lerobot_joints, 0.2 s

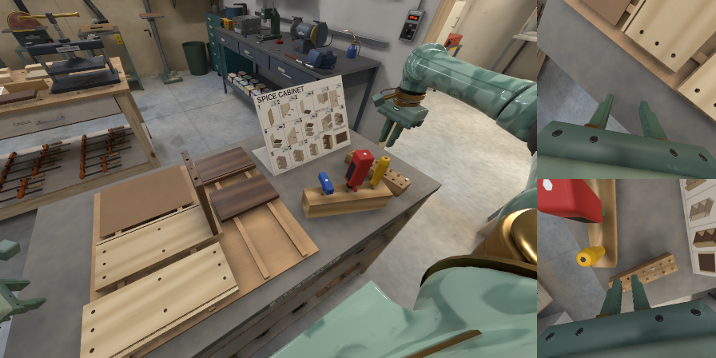R joints 85 83 -78 75 126 -113 -54, 394 -618 1067, 0 1 -100, 99 -13 0, 18. L joints 54 64 -63 111 79 -83 4, 486 328 953, 37 -2 -93, -85 -41 -33, 45. Torso joints 389. Base. Head -30 45. Camera 119 -41 1428, 61 -35 -71, -50 -87 0
{"right_j1.pos": 85.2, "right_j2.pos": 83.4, "right_j3.pos": -77.8, "right_j4.pos": 75.1, "right_j5.pos": 126.0, "right_j6.pos": -113.2, "right_j7.pos": -53.8, "right_grip.pos": 16, "left_j1.pos": 53.8, "left_j2.pos": 63.6, "left_j3.pos": -62.6, "left_j4.pos": 110.7, "left_j5.pos": 79.4, "left_j6.pos": -83.1, "left_j7.pos": 4.3, "left_grip.pos": 41, "t1.pos": 388.6, "forward.pos": 0.0, "left.pos": 0.0, "turn_left.pos": 0.0, "pan.pos": -30.1, "tilt.pos": 45.0}

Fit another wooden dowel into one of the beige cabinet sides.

{"right_j1.pos": 79.5, "right_j2.pos": 81.1, "right_j3.pos": -79.0, "right_j4.pos": 67.8, "right_j5.pos": 121.4, "right_j6.pos": -102.9, "right_j7.pos": -66.0, "right_grip.pos": 16, "left_j1.pos": 53.8, "left_j2.pos": 63.5, "left_j3.pos": -62.6, "left_j4.pos": 110.6, "left_j5.pos": 79.4, "left_j6.pos": -83.1, "left_j7.pos": 4.3, "left_grip.pos": 41, "t1.pos": 388.6, "forward.pos": 0.0, "left.pos": -0.1, "turn_left.pos": 0.0, "pan.pos": -29.9, "tilt.pos": 45.0}
